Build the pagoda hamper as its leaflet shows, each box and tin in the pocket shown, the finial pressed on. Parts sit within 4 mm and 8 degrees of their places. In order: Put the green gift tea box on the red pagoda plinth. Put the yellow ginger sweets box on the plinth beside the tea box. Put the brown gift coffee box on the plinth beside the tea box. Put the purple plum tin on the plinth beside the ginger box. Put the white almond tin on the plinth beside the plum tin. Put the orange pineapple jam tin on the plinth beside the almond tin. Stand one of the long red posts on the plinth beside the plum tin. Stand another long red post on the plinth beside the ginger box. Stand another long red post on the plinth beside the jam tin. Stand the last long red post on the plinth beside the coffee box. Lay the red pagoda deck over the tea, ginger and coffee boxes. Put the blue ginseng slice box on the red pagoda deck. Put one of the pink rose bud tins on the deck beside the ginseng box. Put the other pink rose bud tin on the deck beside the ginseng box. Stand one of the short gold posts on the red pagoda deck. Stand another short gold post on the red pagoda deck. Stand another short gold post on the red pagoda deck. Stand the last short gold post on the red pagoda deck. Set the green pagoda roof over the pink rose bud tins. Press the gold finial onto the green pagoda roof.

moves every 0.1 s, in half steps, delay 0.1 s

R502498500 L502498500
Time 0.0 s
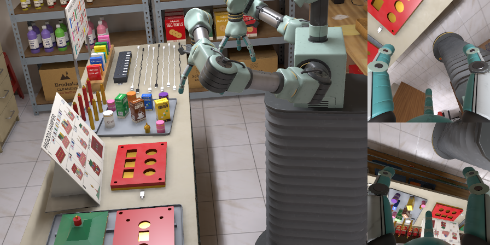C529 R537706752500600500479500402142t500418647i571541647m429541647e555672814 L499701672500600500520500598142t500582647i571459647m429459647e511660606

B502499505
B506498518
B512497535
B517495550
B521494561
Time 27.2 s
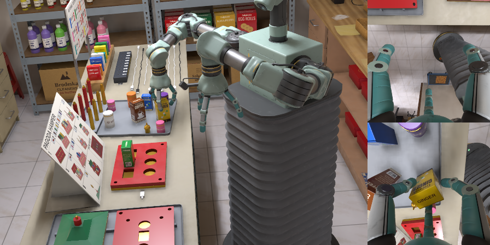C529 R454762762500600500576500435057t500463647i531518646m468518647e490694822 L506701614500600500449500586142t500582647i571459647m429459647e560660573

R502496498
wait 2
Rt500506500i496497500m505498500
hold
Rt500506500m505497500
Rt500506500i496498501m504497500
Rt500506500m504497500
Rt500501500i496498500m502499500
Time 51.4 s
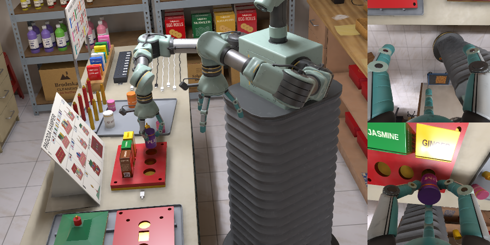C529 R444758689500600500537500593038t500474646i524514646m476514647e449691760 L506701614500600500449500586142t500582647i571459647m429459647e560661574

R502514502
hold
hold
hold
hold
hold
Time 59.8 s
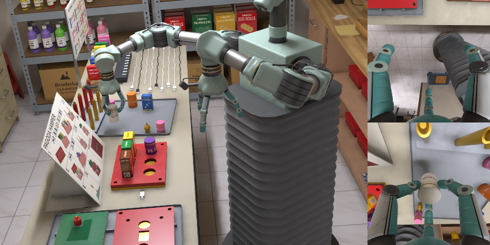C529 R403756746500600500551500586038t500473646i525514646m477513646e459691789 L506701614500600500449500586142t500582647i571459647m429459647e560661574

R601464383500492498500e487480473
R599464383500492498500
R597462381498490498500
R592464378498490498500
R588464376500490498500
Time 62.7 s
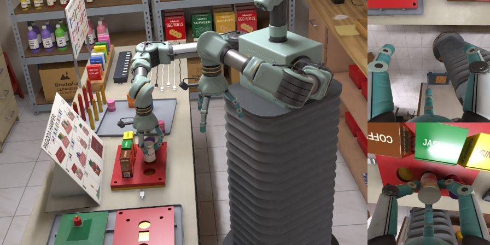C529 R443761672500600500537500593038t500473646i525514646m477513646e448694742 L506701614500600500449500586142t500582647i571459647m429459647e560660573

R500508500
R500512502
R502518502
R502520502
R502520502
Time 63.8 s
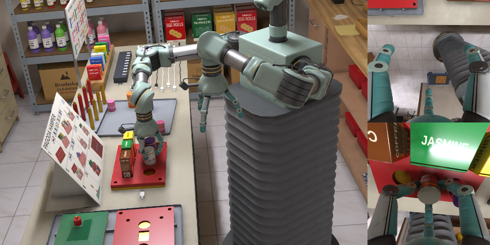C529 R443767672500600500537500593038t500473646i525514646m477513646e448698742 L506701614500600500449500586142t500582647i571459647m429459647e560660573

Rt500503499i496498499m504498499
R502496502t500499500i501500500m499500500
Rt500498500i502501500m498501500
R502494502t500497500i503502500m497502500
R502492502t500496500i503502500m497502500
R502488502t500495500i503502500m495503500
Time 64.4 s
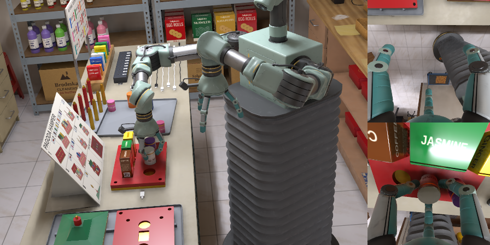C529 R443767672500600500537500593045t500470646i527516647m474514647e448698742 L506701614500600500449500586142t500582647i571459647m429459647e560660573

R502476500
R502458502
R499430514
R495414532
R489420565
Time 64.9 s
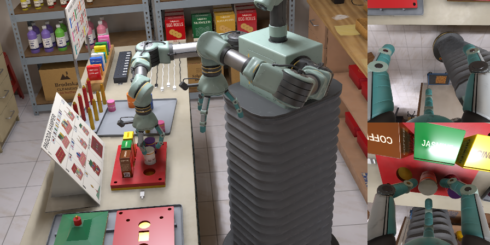C529 R443758673500600500537500593053t500465646i530517647m470517647e448694743 L506701614500600500449500586142t500582647i571459647m429459647e560660573

R482444595
R476474625
R470492640
R469502650
R469502650
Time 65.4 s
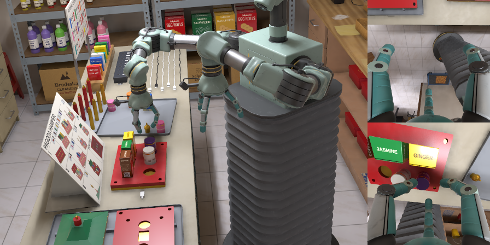C529 R438749697500600499537501593053t500465646i530517647m470517647e450687764 L506701614500600500449500586142t500582647i571459647m429459647e560660573

R471502648
R471504648
R473502647
R471502648
R471502648
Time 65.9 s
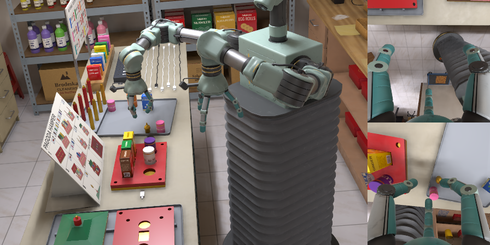C529 R431750731500600499537501593053t500465646i530517647m470517647e462688792 L506701614500600500449500586142t500582647i571459647m429459647e560660573

R471502646502500500500
R471502646
R471502646
R471502648
R473502647
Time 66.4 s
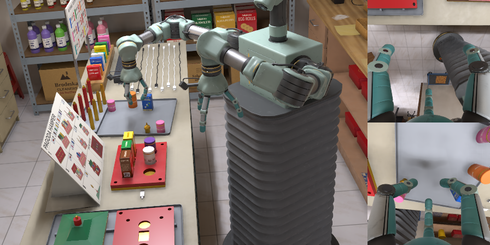C529 R423752765500600499537500593053t500465646i530517647m470517647e476691810 L506701614500600500449500586142t500582647i571459647m429459647e560660573

R473502645
R472502641
R476504623
R483508599
R489520561
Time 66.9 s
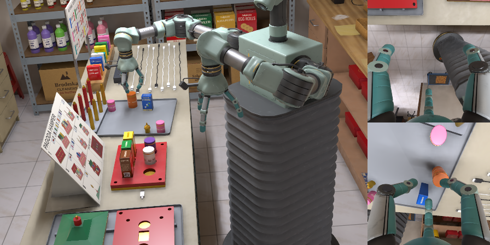C529 R417753796501600499537501593053t500465646i530517647m470517647e484693817 L506700614500600500449500586142t500582647i571459647m429459647e560660573

R495528532
R501522512
hold
hold
hold
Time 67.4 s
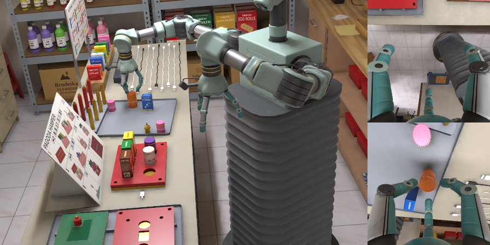C529 R416758803500600500537500593053t500465646i530517647m470517647e485694818 L506701614500600500449500586142t500582647i571459647m429459647e560660573

hold
hold
R502496496
hold
hold
R504496498
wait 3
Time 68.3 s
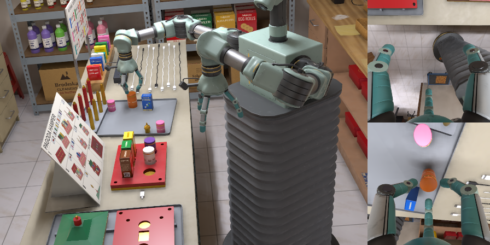C529 R416758802500600500537500593053t500465646i530517647m470517647e484694818 L506701614500600500449500586142t500582647i571459647m429459647e560660573

R504512500
R506530498
R506542498
R504540498
R504534498
R504524500
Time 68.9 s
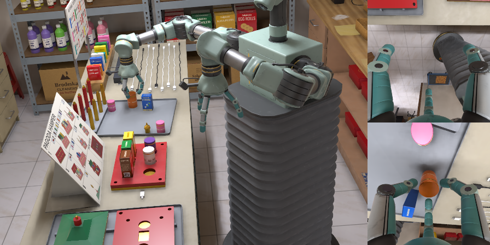C529 R416764802500600500537500593053t500465646i530517647m470517647e484694817 L506701614500600500449500586142t500582647i571459647m429459647e560660573

R504512498
hold
hold
hold
Rt500504500i496498500m504498500
Rt500505500i496497500m505498500
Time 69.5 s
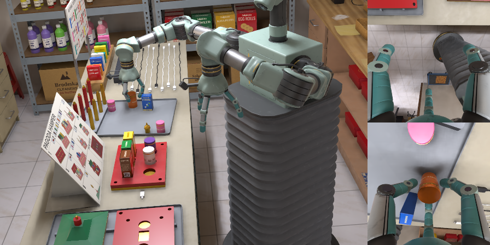C529 R416768802500600500537500593053t500465646i530517647m470517647e484695817 L506701614500600500449500586142t500582647i571459647m429459647e560660573

Ri496497500m505498500
Rt500505500i496497500m505497500
Rt500505500i495497500m505497500
Rt500502500i500500499m505497500
Ri496498499m503498499
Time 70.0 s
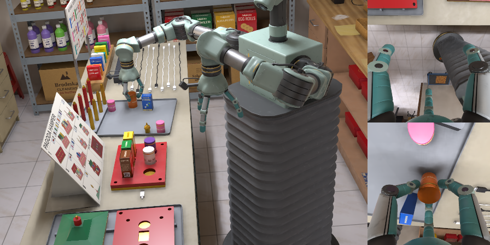C529 R416768802500600500537500593041t500472647i526515647m476514647e484695817 L506701614500600500449500586142t500582647i571459647m429459647e560660573

R502498500t500506497i491495496m508495496
Rt500509497i488493496m510494496
Rm509495496
R504494500m510495496
R504478500
R504458498m509495496
R503434488
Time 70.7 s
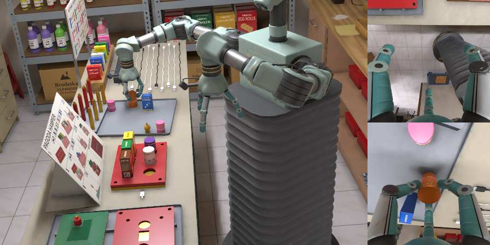C529 R416767802500600500537500593039t500473646i525514647m478513647e484695817 L506701614500600500449500586142t500582647i571459647m429459647e560660573

R509422472
R515428439t500509497i488493496m511494496
R520444407t500510497i487492495m512493495
R524460377t500511496i486491494m513492494
R528468361e463484470 Le496498502
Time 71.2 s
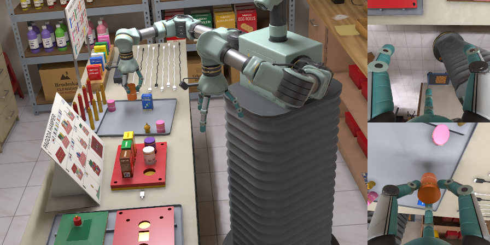C529 R418753790500600500537500593038t500473646i525514647m478513646e484693818 L506700614500600500449500586142t500582647i571459647m429459647e560660573

R531472352e456480462
R531472352m513493494
R533474352
R533474352
R531474352
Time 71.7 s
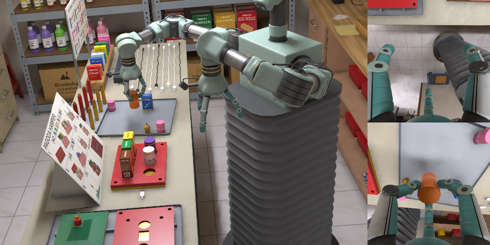C529 R424747757500600500537500593038t500473646i525514647m478513646e475689809 L506701614500600500449500586142t500582647i571459647m429459647e560660573

R531474352
R531474352
R533472352e437476395
R531472352
R531472352
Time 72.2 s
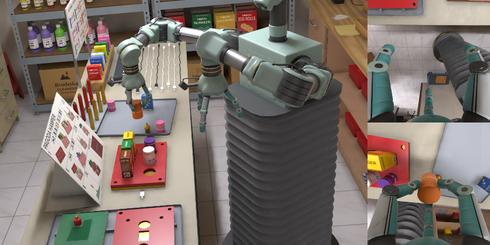C529 R431742723500600500537500593038t500473646i525514647m478513646e461685790 L506701614500600500449500586142t500582647i571459647m429459647e560660573

R531472352
R531474352
R531474352
R531476352
R531480354
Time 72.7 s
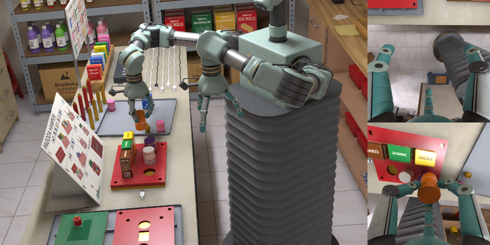C529 R437737690500600500537499593038t500473646i525514647m478513646e450681762 L506701614500600500449500586142t500582647i571459647m429459647e560660573

R532490358
R528514373
R525542391
R516578419
R511600445
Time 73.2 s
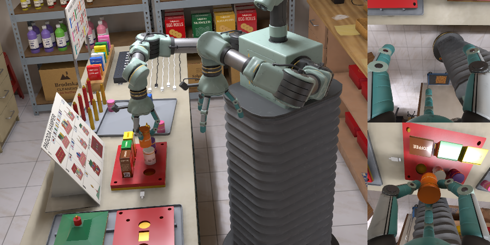C529 R443740660500600501537499593038t500473646i525514647m478513646e449681732 L506701614500600500449500586142t500582647i571459647m429459647e560660573

R507602472
R504584490
R504556500
R502532502
R502512502
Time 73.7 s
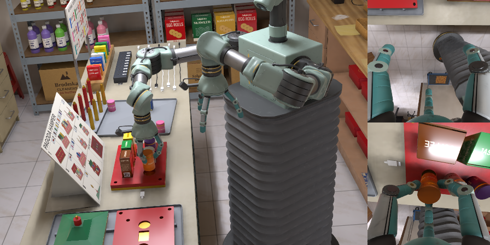C529 R444760654500600500537500593038t500473646i525514647m478513646e450694724 L506701614500600500449500586142t500582647i571459647m429459647e560660573

hold
hold
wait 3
R502496506
hold
hold
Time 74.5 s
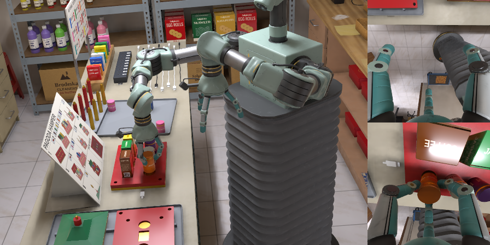C529 R444761654500600500537500593038t500473646i525514647m478513646e450695725 L506701614500600500449500586142t500582647i571459647m429459647e560660573

hold
R500500502
R498504502
R500506502
R500508502
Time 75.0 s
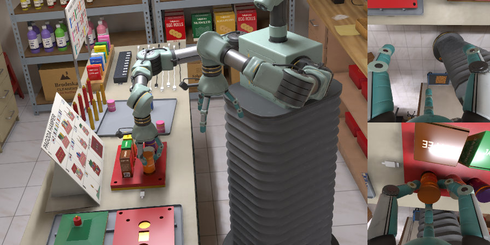C529 R443762655500600500537500593038t500473646i525514647m478513646e450695725 L506701614500600500449500586142t500582647i571459647m429459647e560660573

R502512502
R502516502
R502520502
R502522502i486491494m512494495
R500514502
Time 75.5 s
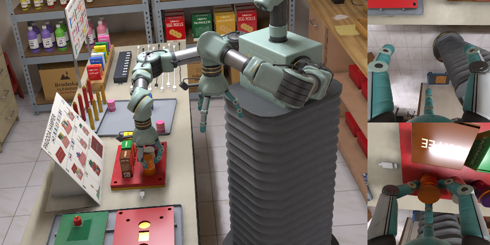C529 R444765655500600500537500593038t500473646i525514647m478513646e450698725 L506701614500600500449500586142t500582647i571459647m429459647e560660573

hold
hold
Rt500509497i489493496m509495497
R502498502t500503499i496498499m503498499
R502496502t500499500i501500500m499500500
Rt500498500i502501500m499501500
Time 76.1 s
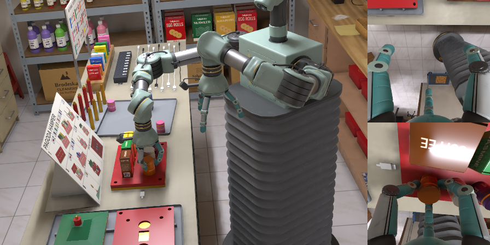C529 R444767655500600500537500593039t500473646i525514647m477513646e450699725 L506701614500600500449500586142t500582647i571459647m429459647e560660573

R502494502t500497500i503501500m498502500
R502490502t500496500i503502500m497502500
R502480502t500495500i504502500m494503500
R502468502
R502450502i501501500
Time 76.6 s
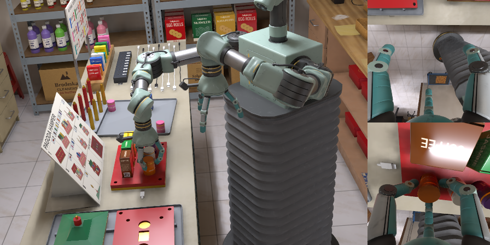C529 R444765655500600500537500593049t500467647i529516647m473516647e450698725 L506701614500600500449500586142t500582647i571459647m429459647e560660573

R502436502
R502436502500498500500
R502446502
R502468502
hold
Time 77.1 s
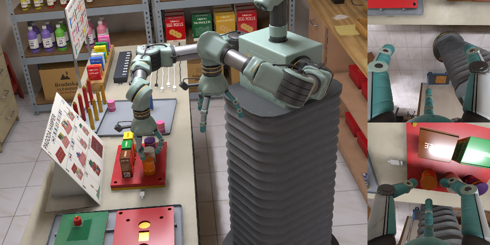C529 R443754655500600500536500593054t500465647i530517647m470518647e450690725 L506701614500600500449500586142t500582647i571459647m429459647e560660573

hold
hold
B499497505
B495488519
R502496504 B490475537
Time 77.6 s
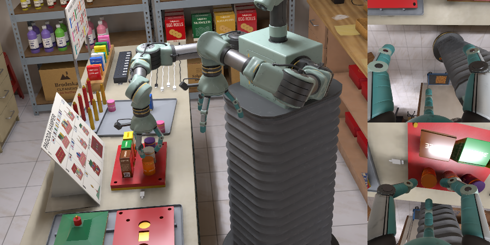C529 R444752654500600500536500593054t500465647i530517647m470518647e450689725 L506701614500600500448500586142t500582647i571459647m429459647e561660574

B486464553
B484458561
B483457561
B485463554
B489473540
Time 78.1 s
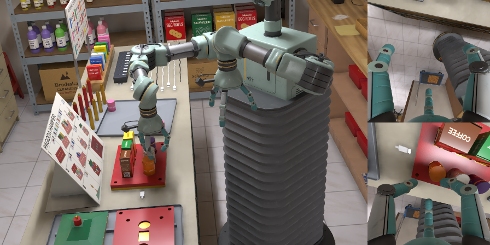C529 R451751651500600500519500598054t500465647i530517647m470518647e444689721 L520700622500600500434500575142t500582647i571459647m429459647e580660592

B495486521
B496492513
B490488522
B482476541
B476467555
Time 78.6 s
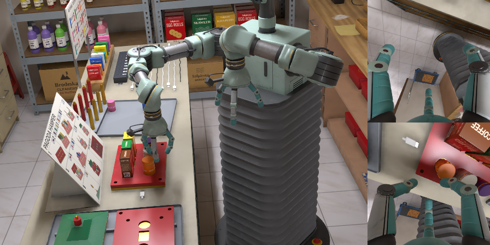C529 R455753647500600501509499600054t500465647i530517647m470518647e442689717 L526702624500600501426500568142t500582647i571459647m429459647e590660603

B473462561
B474464559
B478469551
B485479536
B493491517
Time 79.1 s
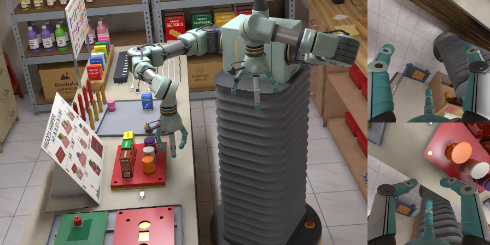C529 R469751650500600499489501599054t500465647i530517647m470518647e442689713 L543700643500600499415500552142t500582647i571459647m429459647e610660630

hold
hold
hold
hold
hold
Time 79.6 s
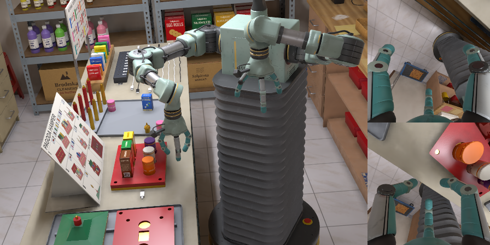C529 R471752647500600501486499599054t500465647i530517647m470518647e442689712 L546701642500600501413500549142t500582647i571459647m429459647e613660634

hold
hold
hold
hold
hold
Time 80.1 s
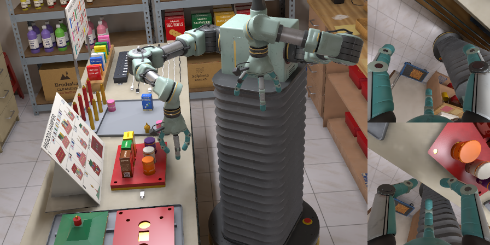C529 R471752648500600500486500599054t500465647i530517647m470518647e442689712 L546701643500600500413500549142t500582647i571459647m429459647e613660635

hold
R489490521t500504500i496498500m504498500
R476484539500502500500t500512500i489494500m510494500
R455482570500504500500t500512500m510494500
R440484595500506500500t500503500i496497499m504498499
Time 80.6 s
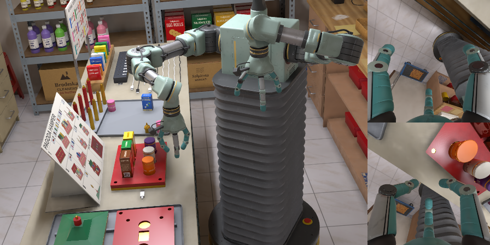C529 R469751651500600500486500599045t500470647i526515647m473516647e440688715 L546701643500600500413500549142t500582647i571459647m429459647e613660635

R425484616500508500500t500506498i491495497m509495497
R420484626500510500500t500502499i497498499m502499499
R416482630500512500500t500506498i493496498m506496498
R418484630502512500500t500499501i502501501m499501501
R418484628502512500500t500501500i498499500m502499500
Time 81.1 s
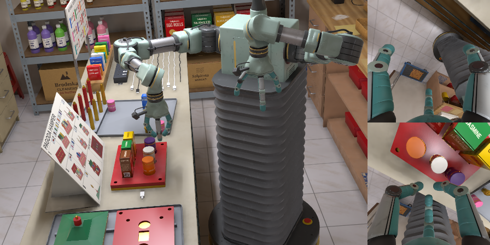C529 R453748675500600499493501600024t500479645i517509645m482510645e425686740 L545701643500600500413500549142t500582647i571459647m429459647e613660635

R420484628502512500500t500497501i503502501m497502501
R420484628502512500500t500499501m498501501
R420482628500512500500i503502501
R418482626500514500500
R418482628500514500500
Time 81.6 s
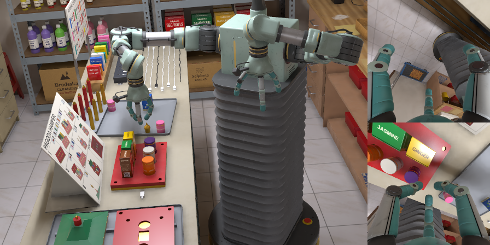C529 R434745704500600499502501600027t500478647i518511646m481511646e419686773 L545701643500600500413500549142t500582647i571459647m429459647e613660634

R420484628502514500500
R420484628502514500500
R420484626502514500500
R420482626502514502500
R420482626502514502500
